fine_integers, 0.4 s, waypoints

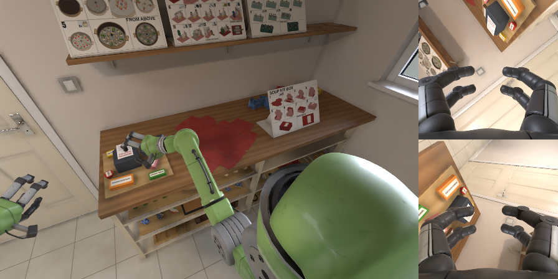R 665 -146 279, 75 53 -40, 22 36 91, 44, tips 18 -30 130, 18 30 131, -18 30 131, -18 -30 130. L 672 140 298, 77 -56 -32, 12 61 -78, 43, tips 18 30 131, 18 -30 131, -18 -30 131, -18 30 131. Base. Head -40 41. Camera 98 -55 771, 57 -49 -66, -65 -76 0
66455,-14618,27938,8499,20595,12436,4361,1843,-2979,13043,1842,2982,13058,-1842,2992,13082,-1842,-2999,13025,67234,14025,29763,-3445,20142,-10556,4337,1842,2981,13063,1842,-2957,13056,-1842,-2955,13056,-1842,2994,13054,0,0,0,-7050,7203

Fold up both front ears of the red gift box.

56082,-18626,16981,5813,27154,6108,4316,1843,-2981,13043,1842,2938,13068,-1842,3022,13094,-1842,-3015,13033,57098,18453,17110,-2998,26911,-5547,4332,1842,2918,13061,1842,-2970,13062,-1842,-2970,13062,-1842,3010,13061,0,0,0,-7050,7203
